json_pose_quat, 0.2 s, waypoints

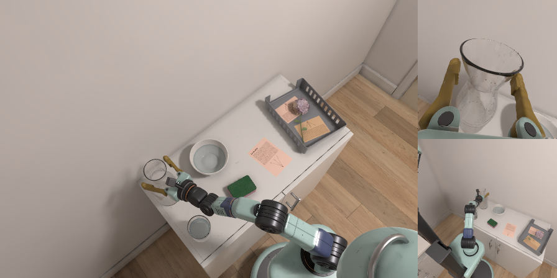R 584 231 997, 94 27 -19, 27 -96 -2, 100. Camera 137 300 1965, 39 -26 -88, -64 -77 -6
{"arm": {"position": [0.584, 0.231, 0.997], "rotation": [0.097, -0.766, -0.100, -0.627], "gripper": 0.100}}

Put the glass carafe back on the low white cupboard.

{"arm": {"position": [0.580, 0.230, 0.996], "rotation": [0.092, -0.767, -0.103, -0.626]}}
